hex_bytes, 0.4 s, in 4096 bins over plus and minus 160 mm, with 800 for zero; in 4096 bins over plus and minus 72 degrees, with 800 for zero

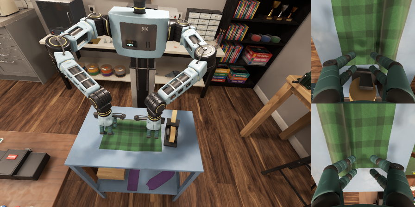R -195 629 401, 1 100 1, -4 1 -100, 30, tips 18 -23 131, 19 23 131, -19 24 131, -19 -23 131. L 24 630 389, 0 100 1, 5 -1 100, 31, tips 19 24 131, 19 -23 131, -19 -23 131, -19 23 131. Base. Camera 696, 4 73 69, 100 -6 0

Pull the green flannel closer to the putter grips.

7F7A328EB800800800BB48008008008008008008008008008008008007FF6028E9800800800B91800800800800800800800800800800800800800800800
